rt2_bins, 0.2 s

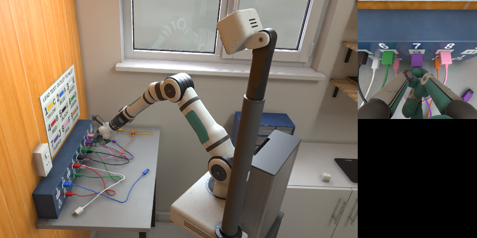R 791 66 93, 57 42 -71, -10 -82 -57, 11, tips 0 24 108, -23 9 81, 6 4 140, 4 -9 128, -6 -5 139. Base. Camera -285 824 944, 51 -71 -48, -80 -60 5

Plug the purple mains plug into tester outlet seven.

0 128 128 128 128 128 128 223 128 128 128 128 128 128 128 128 128 128 128 128 128 128 128 128 128 128
